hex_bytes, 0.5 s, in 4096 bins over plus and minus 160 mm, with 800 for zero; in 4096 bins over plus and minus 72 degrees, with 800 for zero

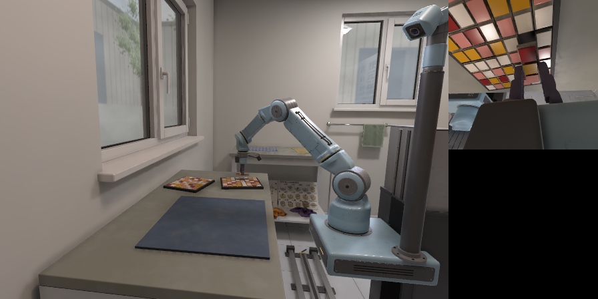R 106 329 1354, 0 100 0, -3 0 100, 23. Base. Camera 386, 0 15 99, 100 -1 0

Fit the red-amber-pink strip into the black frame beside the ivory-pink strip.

7FB8248A38097FC7F4C1C800800800
